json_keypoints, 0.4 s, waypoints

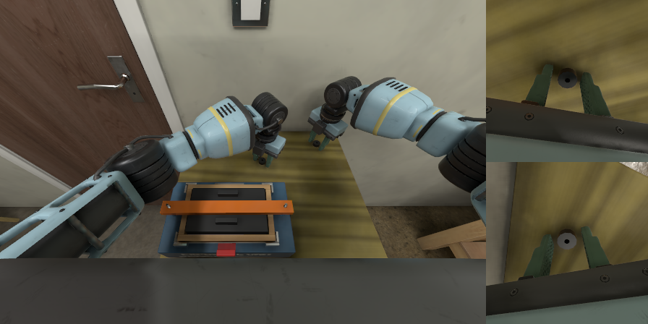R 625 -272 14, 0 0 -100, -83 -56 0, 40. L 547 -66 14, 0 0 -100, -55 -83 0, 39. Base. Head 0 54. Camera 181 0 514, 58 0 -81, 0 -100 0
{"right": {"points": [625.1, -272.2, 134.5, 650.1, -255.1, 14.6, 600.5, -288.4, 14.3]}, "left": {"points": [546.3, -65.0, 133.9, 530.3, -90.4, 14.0, 563.0, -40.8, 13.8]}, "base": [0.0, 0.0, 0.000], "head": [0.000, 0.950]}

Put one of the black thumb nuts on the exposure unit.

{"right": {"points": [624.0, -271.0, 134.5, 633.3, -266.7, 14.5, 616.7, -277.8, 14.5]}, "left": {"points": [545.5, -66.0, 134.1, 540.7, -74.0, 14.0, 552.0, -57.1, 14.2]}, "base": [-0.9, 0.1, 0.000]}
